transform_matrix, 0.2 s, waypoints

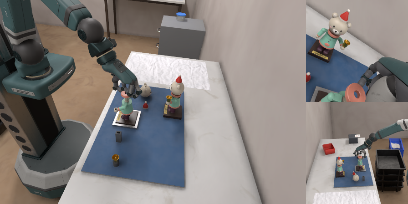R 554 -132 130, 1 1 -100, 96 -30 0, 21, tips 17 22 106, 17 71 108, 6 45 63. Camera 733 -616 554, -12 74 -66, 97 23 7
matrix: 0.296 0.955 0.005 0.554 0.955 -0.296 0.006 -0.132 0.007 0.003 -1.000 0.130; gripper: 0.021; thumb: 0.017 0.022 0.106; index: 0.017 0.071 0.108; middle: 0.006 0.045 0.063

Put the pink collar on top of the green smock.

matrix: 0.304 0.953 0.019 0.554 0.953 -0.304 0.008 -0.133 0.014 0.015 -1.000 0.127; gripper: 0.006; thumb: 0.017 0.025 0.105; index: 0.018 0.066 0.106
